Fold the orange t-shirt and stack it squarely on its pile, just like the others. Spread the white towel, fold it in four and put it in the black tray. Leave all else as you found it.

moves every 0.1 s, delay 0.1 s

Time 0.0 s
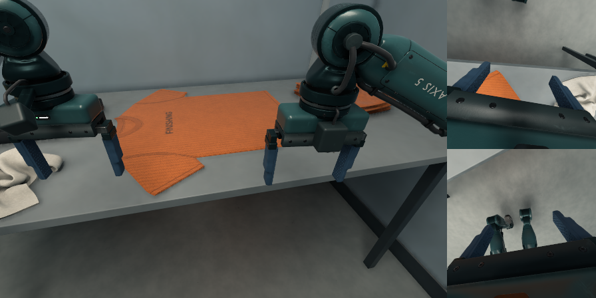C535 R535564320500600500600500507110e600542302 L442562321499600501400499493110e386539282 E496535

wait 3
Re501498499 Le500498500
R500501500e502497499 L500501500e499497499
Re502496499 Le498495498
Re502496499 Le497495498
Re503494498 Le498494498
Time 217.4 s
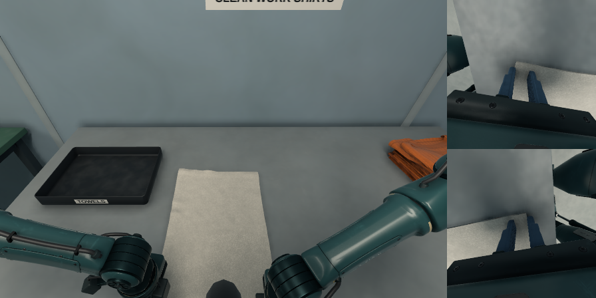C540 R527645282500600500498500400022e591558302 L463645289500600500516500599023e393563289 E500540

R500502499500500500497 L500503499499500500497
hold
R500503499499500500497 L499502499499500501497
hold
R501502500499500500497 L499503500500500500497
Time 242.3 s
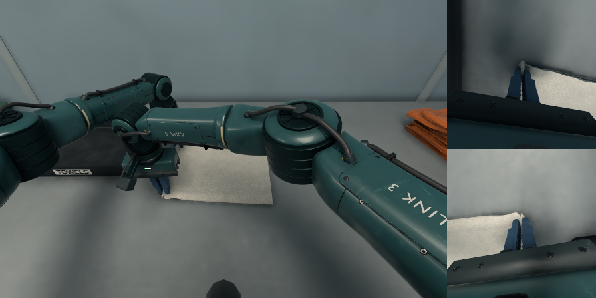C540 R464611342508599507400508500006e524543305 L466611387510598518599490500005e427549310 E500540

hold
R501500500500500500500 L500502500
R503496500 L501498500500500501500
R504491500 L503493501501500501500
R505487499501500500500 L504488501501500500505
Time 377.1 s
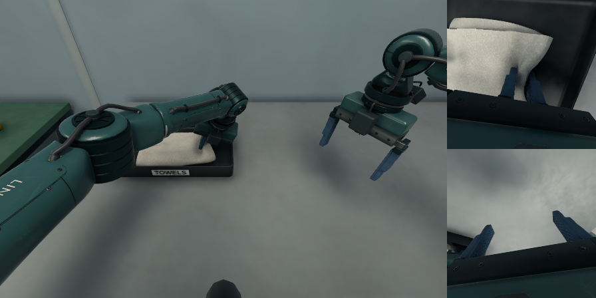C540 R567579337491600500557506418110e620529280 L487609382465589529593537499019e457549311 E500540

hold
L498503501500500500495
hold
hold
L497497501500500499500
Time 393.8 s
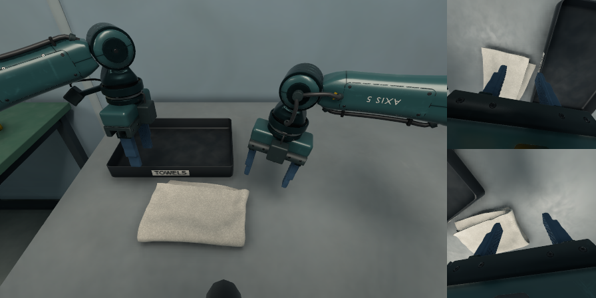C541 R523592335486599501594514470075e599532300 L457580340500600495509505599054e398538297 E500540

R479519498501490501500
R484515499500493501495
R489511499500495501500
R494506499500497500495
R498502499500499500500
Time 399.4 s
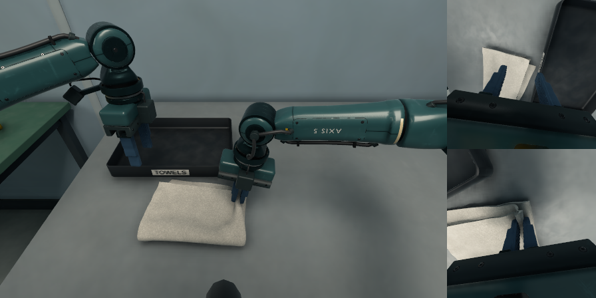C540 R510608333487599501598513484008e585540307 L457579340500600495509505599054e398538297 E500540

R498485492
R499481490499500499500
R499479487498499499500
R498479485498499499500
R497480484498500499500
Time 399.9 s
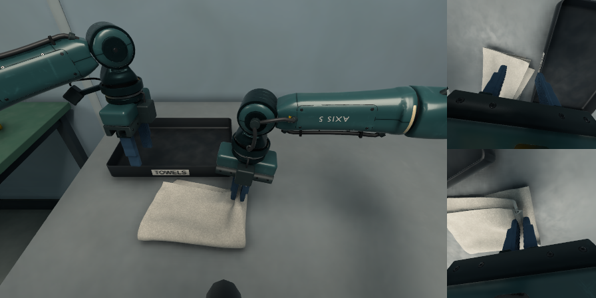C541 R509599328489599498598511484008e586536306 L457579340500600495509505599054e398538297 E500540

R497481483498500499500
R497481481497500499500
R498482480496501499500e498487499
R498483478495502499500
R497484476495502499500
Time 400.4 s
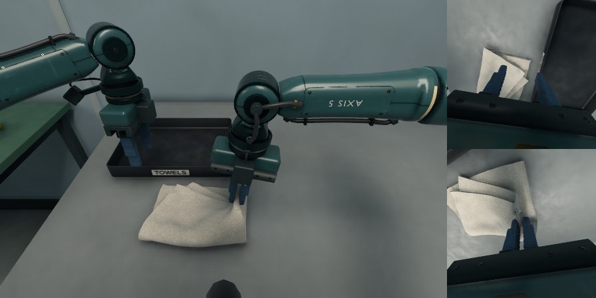C541 R507589318490599493598508483008e586530306 L457579340500600495509505599054e398538297 E500540

R497487476495501499500
R497490476495501499500
R498495476495502499500
R498500476495502498500
R498505475495502498500
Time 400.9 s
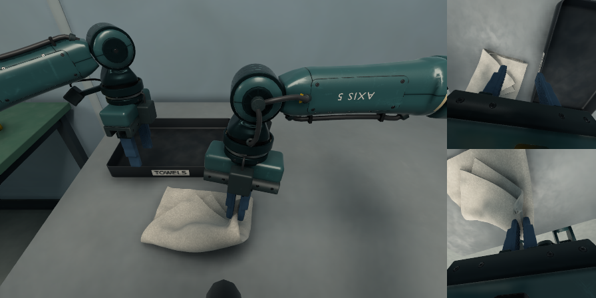C541 R506584305492599485598505479008e585527306 L457580340500600495509505599054e398538297 E500540

R497510475495503499500
R497514475495503499500
R497516476495502499500
R498516478495502498500e494506503
R498517480495503498500
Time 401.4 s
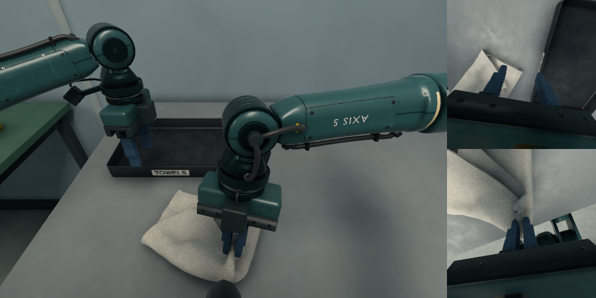C541 R504591292493597477597501475008e583530307 L457580340500600495509505599054e398538297 E500540

R499518482496504498500
R499519483496504498500
R499518486496503498500
R499517489497502499500
R499513492498502499500
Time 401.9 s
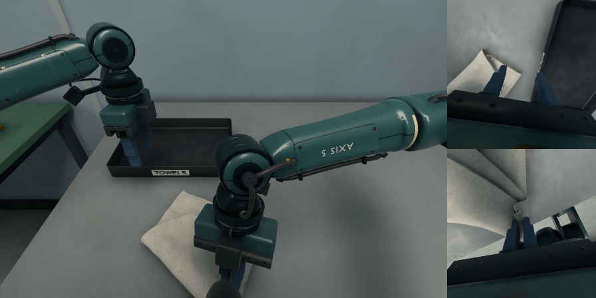C541 R504600284495595470595495469008e580535308 L457579340500600495509505599054e398538297 E500540

R499509494498502499500
R500505497
R500502499
hold
hold
R501499500500500500540
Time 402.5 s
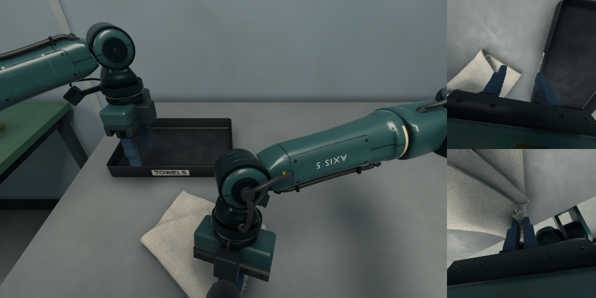C541 R503604282495595469594494467008e579538309 L457579340500600495509505599054e398538297 E500540

R501499500500500500540
R502499500500500500536
R502499500
R502499499
R502499499501500500500
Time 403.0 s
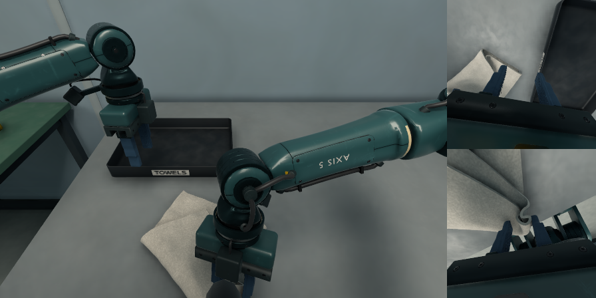C541 R504603281495595469594494467041e580538309 L457579340500600495509505599054e398538297 E500540

hold
hold
hold
R500491501500502500500
R501483503501504499500
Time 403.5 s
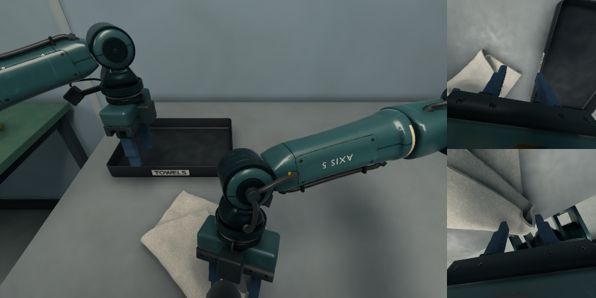C541 R505603281495595470594494467050e580537308 L457579340500600495509505599054e398538297 E500540

R503478506502506498500
R505478507502508498500
R507481509502512497500e509483495
R508484510502516496500e510483494
R510487512501517495500e511485493
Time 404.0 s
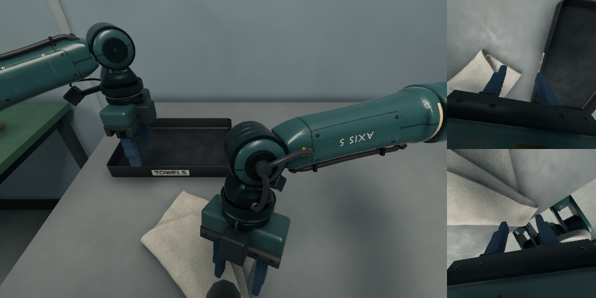C541 R507593284494596473589493455050e584530307 L457580340500600495509505599054e398538297 E500540

R511489512501517495500
R512491513501517496500
R513492512502517496500
R514493513501517495500
R515494513501517495500
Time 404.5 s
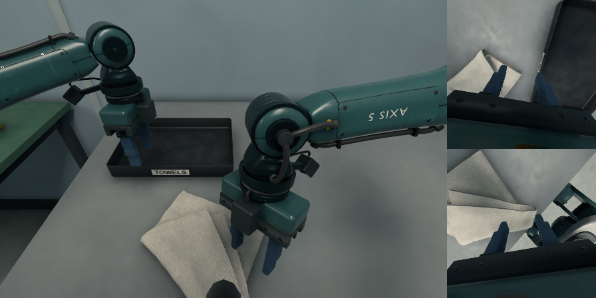C541 R512587291494597477570488429050e590524303 L457579340500600495509505599054e398538297 E500540

R515495514501517495500
R514496514502517496500
R513498514502517496500
R513499514502517495500
R513499514501517496500
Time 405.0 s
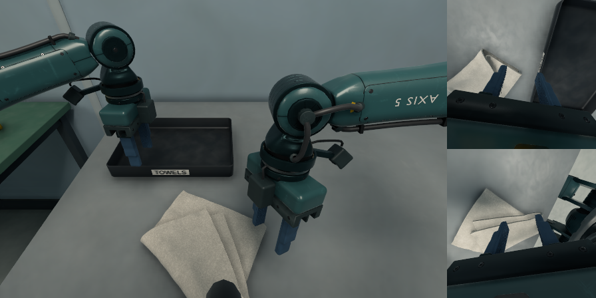C541 R520584298495598481543485411050e597521299 L457579340500600495509505599054e398538297 E500540

R512500513501517497500e508494493
R512500514502517497500
R512500514502517496500
R512500514502517496500
R512500514502518497500
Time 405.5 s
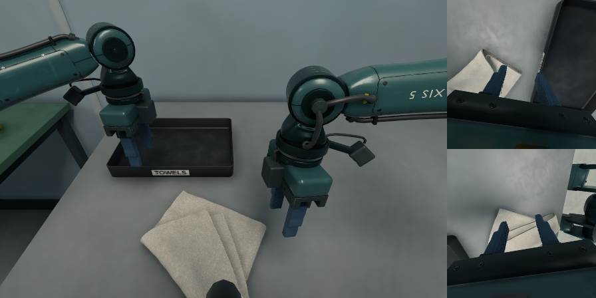C540 R527584305496599485512486402050e601519295 L457579340500600495509505599054e398538297 E500540

R511500515502517497500
R511500515501517497500
R511500515501517497500
R511501515502517497500
R510501513502515497500
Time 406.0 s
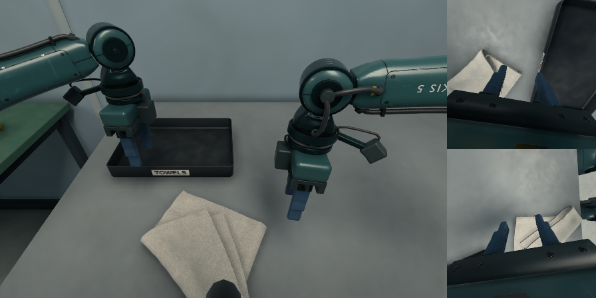C541 R533584313497599489479488403050e604519293 L457579340500600495509505599054e398538297 E500540

R509500511501513497500
R507500509501510498500
R504500506501507499500
R502500503
R501499501500501499500
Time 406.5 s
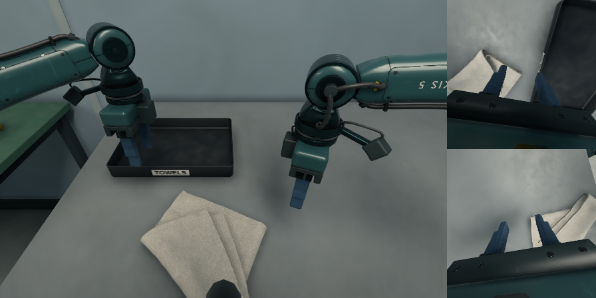C541 R537585318499600491459492409050e605518292 L457579340500600495509505599054e398538297 E500540

hold
R499500500
R498501500500500500496 L501501500500500500495
R494504498500500501500e497498502 L505504499499502500500
R489507497499501502500 L510509498498505501495
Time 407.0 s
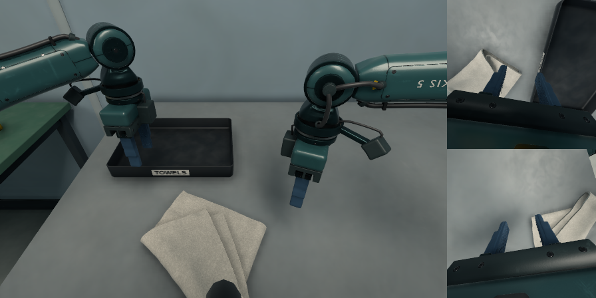C541 R537584318500600491457492410046e604518292 L457579340500600495509505599052e398538297 E500540

R484511495498502502500 L515514497498509501500
R480515494497502503500 L519519497497512501500
R478518493497502504500 L522522496497513501500
R478520493498503504500 L523524495497514501500
R480521493 L522525495497513501500
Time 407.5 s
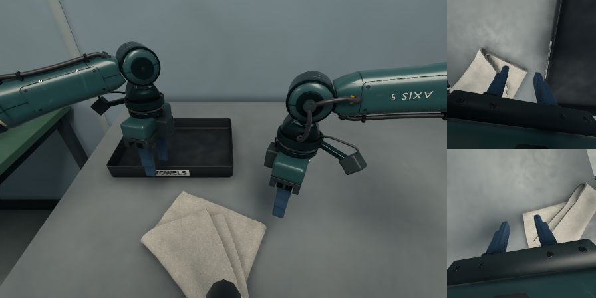C541 R528591316495599488455487412046e599521297 L466588338497599490525510596047e405541302 E500540

R482520494499501501500 L521526495497511501500
R485518495 L519524495498509500500
R488516496 L516521496498507500500
R492512497 L511515497499505500500e510504504
R494508499e495501503 L508511498500504500500
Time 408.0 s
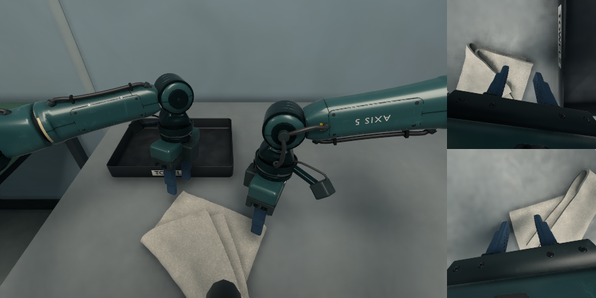C541 R520601313493599486454485413046e593526302 L476600336494599486543515589047e414548306 E500540

R497504500e498498501 L504505499500502500500
L501502499
hold
hold
R500502501 L499502500
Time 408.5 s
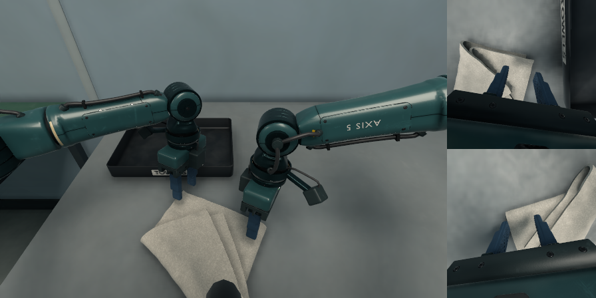C541 R518603313493599486454485413046e591526303 L478603335493599486546516587047e415548307 E500540

R501505503 L499505500
R501508504 L499508500
R500510504 L499511500500501500500
R500512503 L499513500
R500512501 L499513500
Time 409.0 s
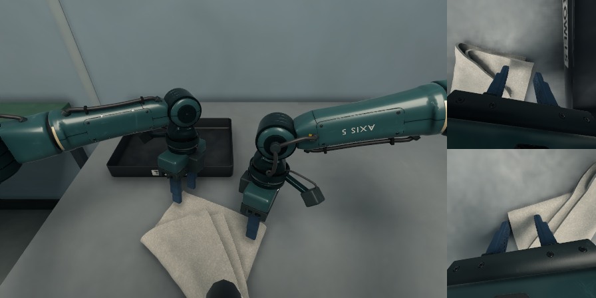C540 R518607314493599486454485413046e590527303 L478607335493599486547516587047e415549306 E500540

R500509500 L500509500
R500506500 L500505500
R500503500
L500501500
hold
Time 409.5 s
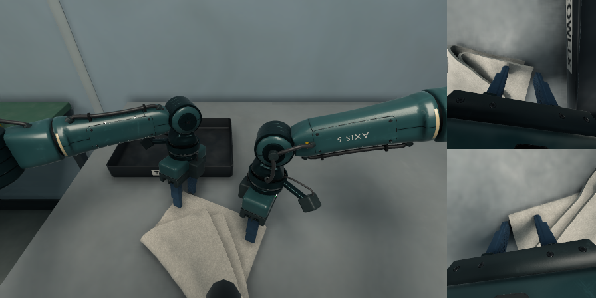C541 R518610315493599486454485413046e590530304 L478610335493599486547516587047e415551306 E500540

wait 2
R500501500 L500501500
R500502500 L500502500
R500502500 L500503500
R500502500 L500503500
R500502500
R500503500 L500502500
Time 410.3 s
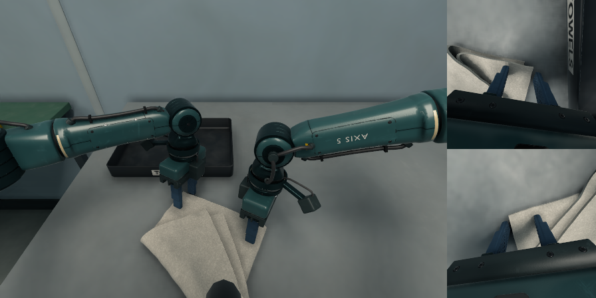C541 R518611315493599487454485413046e590530304 L478612335493599486547516587047e415552306 E500540

L500503500
R500502500 L500504500
hold
L500503500
hold
L500502500
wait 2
R500502499498500501497 L500502499498500501497
R499502498496500502500 L499502498497500502500
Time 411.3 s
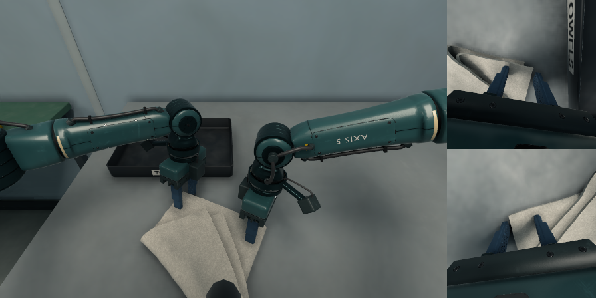C540 R518611315493599487454485413046e590530304 L478612335493599486547515587046e415552306 E500540

R499502497496500502497 L499502497496500502497
R498503496496500502500 L498502496496500502500
R498503495495500502497 L498502496496500502497
R497503494495500502500 L498503495495500502500
R497503494495500502497 L498503495495500502497
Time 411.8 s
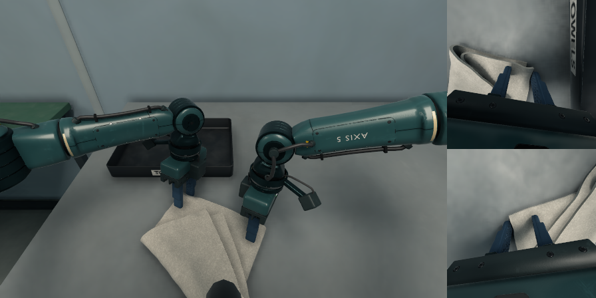C540 R518611314490598482454479414039e590532304 L477611334490598482546521586038e417552307 E500540

R497503493495500503500 L497503495495500502500
R497503495496500502497 L498503496497500501497
L498504496498500501500
R498504497498499501497 L499503497498500501497
hold
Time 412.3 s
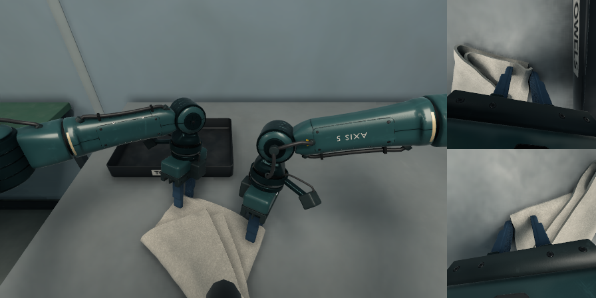C540 R517611313488597478454475415031e591533304 L477611333488597478546525585030e418552307 E500540

R499503498498500501497 L499503498499500500497
hold
R499503498499500500497 L499503499499500500497
hold
hold
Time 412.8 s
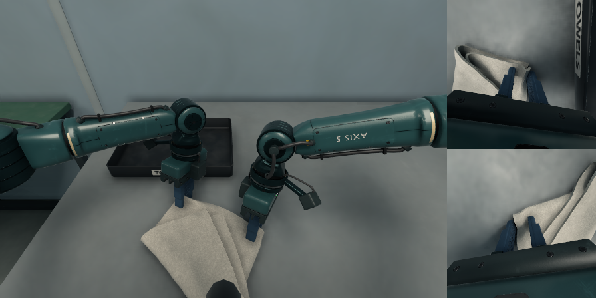C540 R517611313488597477454474415026e591533304 L477611333488597478546525585025e418552307 E500540

R499503497499499501497 L499503498499500500497
R498503496 L498503497
R498503496499500500497 L498503497499499501497
R498503496499500500500 L497503496
R498503496499499500497 L497503496499500500497
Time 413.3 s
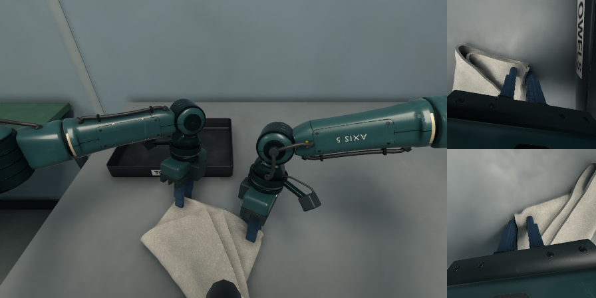C540 R517611312488597477454474415021e591533304 L477612333488597478545526585020e418553307 E500540

R498503495 L497503496499500500500
R497503496499500501497 L498503497499500500497
R498503496499500501500 L498503497
R498503497 L498503497499500501497
hold
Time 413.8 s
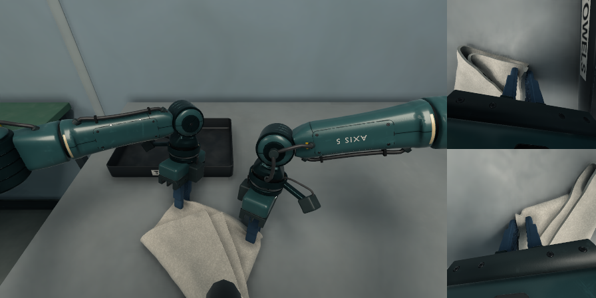C540 R516611312487597477455474415017e591533304 L476612331488597477545526585013e417553307 E500540

hold
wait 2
R499503497499499500495 L499503499499500500496
hold
R499503498499500500495 L499502499500500500497
hold
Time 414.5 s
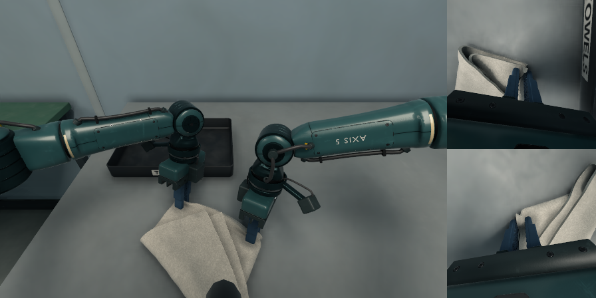C540 R516611311488597477455474415015e591533304 L476612331488596476545527585011e417553307 E500540

hold
hold
R499499498500499500496 L499499499500499500497
R499495497501498500500 L498494497501498499505
R499489497503497499505 L497489495502497499505
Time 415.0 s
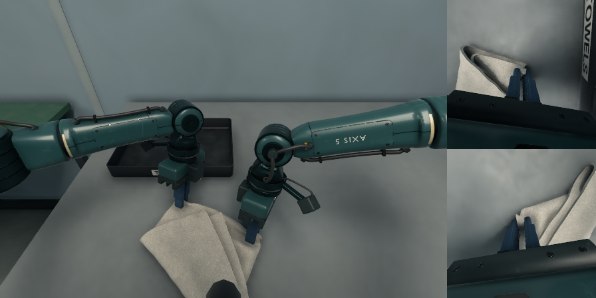C540 R516611310488596477456473414012e591533304 L475611331488596477545526586006e417553306 E500540

R499484496503497498500 L497484494503496499500
R498480495503497498500 L497480493504497498505
R499480495504496498500 L496479492504497498500
R498479495504496499500 L496479491504497498500
R498480495503497499500 L496479491503496499500
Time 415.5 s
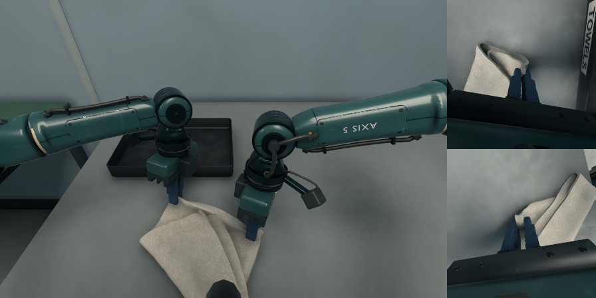C541 R515602308492598482460481410012e590528304 L474602327492598482540519589005e410549304 E500540

R499480494503497498500 L496480490503496499500e488487495
R498480495504497498500e497481497 L496480490503497499500
R498482495503497498500 L497483490503497499500
R498485496502497499500 L498485491503498499500
R499490496502498499500 L498490493502498499500
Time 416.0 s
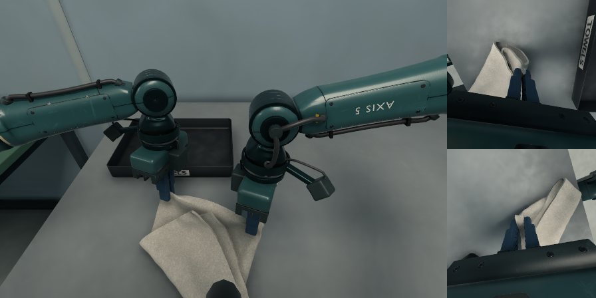C540 R514592305495599488465487407012e589519302 L472592322495599488535513593005e404543302 E500540

R500492497 L498492495
R500496499
R500499500500499500500
L500500500
L500500500501500500500
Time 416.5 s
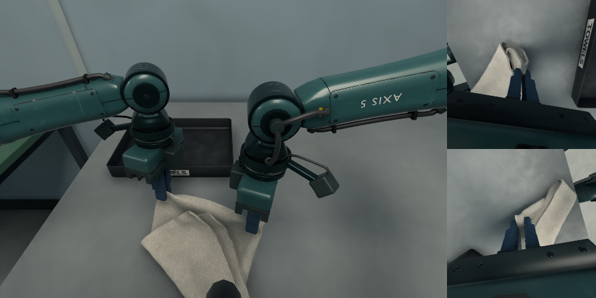C541 R514589304496599489466489406012e588517302 L471589320496599489534512593005e402542300 E500540

hold
hold
hold
R500495500501500500500 L499495498500499500500
R499488500501499500500 L498488495501497499500
R499481500502497499500 L497481493502496499500
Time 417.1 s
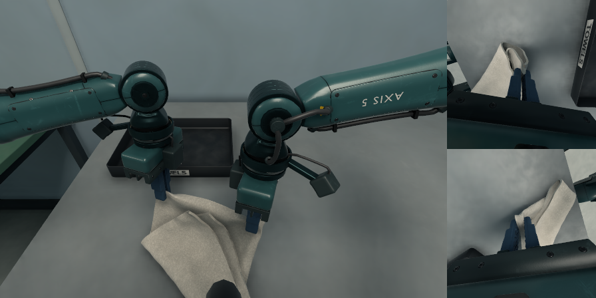C541 R514588304496599490467490406012e588517301 L471588319496599490533511594005e402542300 E500540

R498477501502496499500 L496477492502496500500
R497474501502495499500 L495473492502496500500
R496472502502495499500 L494471492502495499500e492481493
R495471502503495499500 L493470494502495499500e491474491
R495471501503495499500 L493471496502495499500
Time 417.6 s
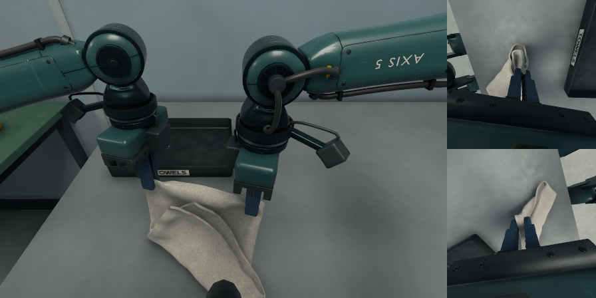C541 R512574305498600494474494404012e587511300 L468574315499600494526506596005e398535298 E500540

R494472502503495500500 L493472498503495499500
R494473503502496500500 L492472500503495500505e493481491
R493472506502496499500 L491472501502495500500e494475489
R492471508503496499500 L491471503502495500500
R490471511503496500500 L490471505503496499500e495483490
